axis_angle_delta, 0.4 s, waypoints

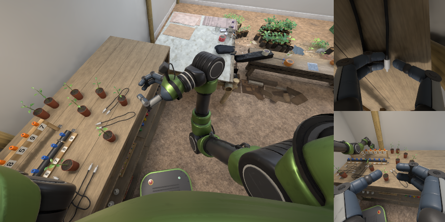R 385 47 1272, 25 92 -31, 97 -26 0, 27, tips 0 -23 129, 12 22 131, -12 22 131. L 314 864 859, -2 -9 -100, 78 62 -7, 15, tips 0 15 127, 12 -17 131, -12 -17 131. Base. Camera 99 -10 1608, 51 -7 -86, -13 -99 0

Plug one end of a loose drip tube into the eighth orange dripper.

right position: 0.1 0.2 0.0; gripper: 2.8; thumb: 0.0 0.0 0.0; index: 0.0 0.0 0.0; middle: 0.0 0.0 0.0
left position: -0.1 -0.2 -0.9; rotation: -0.92 0.40 0.00 0.8; gripper: 0.8; thumb: 0.0 -0.1 0.1; index: 0.0 0.4 -0.1; middle: 0.0 0.4 -0.1
base: 0.0 0.0 0.0
